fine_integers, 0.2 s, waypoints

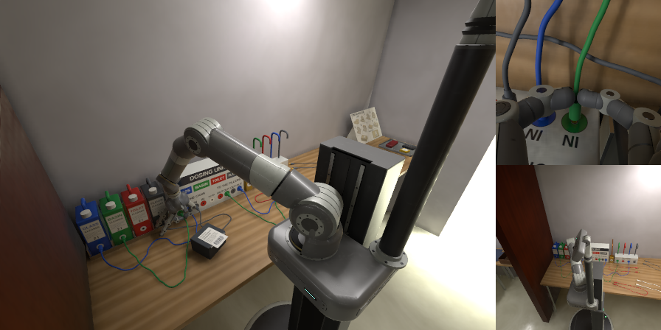R 234 -644 45, -13 -10 -99, 99 3 -14, 2, tips 0 -16 159, 30 126 155, 0 9 161, -30 127 155. Base. Camera 475 268 841, -51 -71 -48, -81 59 -1
23446,-64421,4541,-21595,-22299,2560,155,0,-1618,15879,3034,12624,15547,0,868,16054,-3034,12700,15472,0,0,0

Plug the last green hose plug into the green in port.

23636,-65350,5029,-21616,-22655,2896,0,0,-1148,15602,3034,12672,15515,0,227,15698,-3034,12668,15503,-1,0,1
